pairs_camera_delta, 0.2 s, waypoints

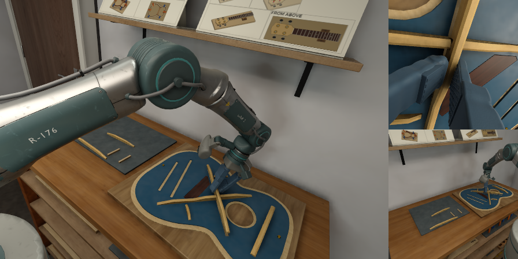R 73 208 703, -46 81 35, -88 -36 -31, 9. Base. Camera 548, 14 -87 -47

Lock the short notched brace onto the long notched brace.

position x=+0 y=+2 z=+1 rotation rx=+0.2 ry=-0.1 rz=+0.3 grip=-1 | base forward=+0 left=-1 turn_left=+0.0
